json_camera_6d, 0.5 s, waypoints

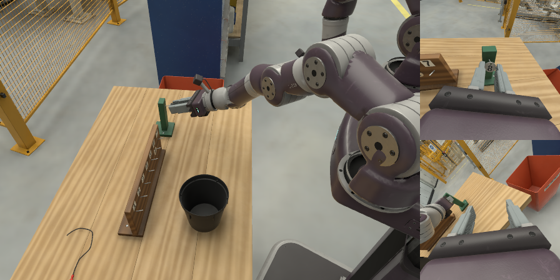R 195 -201 1083, -81 -1 58, 57 -23 79, 69. L -119 -114 1037, -89 9 45, 31 -61 73, 24. Camera 782, 0 -70 -71
{"right": {"position": [0.195, -0.201, 1.083], "rotation": [-0.123, -0.974, -0.191, 0.571, -0.227, 0.789], "gripper": 0.069}, "left": {"position": [-0.119, -0.114, 1.037], "rotation": [-0.343, -0.787, -0.513, 0.311, -0.610, 0.728], "gripper": 0.024}}

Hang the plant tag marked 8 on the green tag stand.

{"right": {"position": [0.194, -0.200, 1.082], "rotation": [-0.123, -0.974, -0.192, 0.571, -0.227, 0.789], "gripper": 0.069}, "left": {"position": [-0.125, -0.112, 1.041], "rotation": [-0.343, -0.787, -0.513, 0.311, -0.610, 0.728], "gripper": 0.019}}
